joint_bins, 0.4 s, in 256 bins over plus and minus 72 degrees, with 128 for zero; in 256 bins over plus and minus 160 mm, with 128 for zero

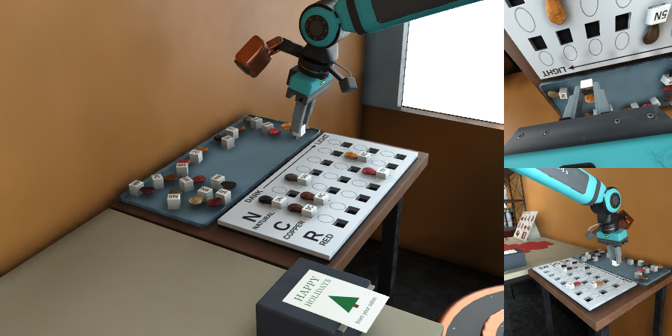R joints 18 -8 119 0 54 0, 581 -172 76, 23 -7 -97, 32 95 0, 21. Base. Camera 408 996 589, 21 -86 -46, -98 -22 -3

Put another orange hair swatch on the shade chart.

139 114 141 131 129 117 25 128 128 128
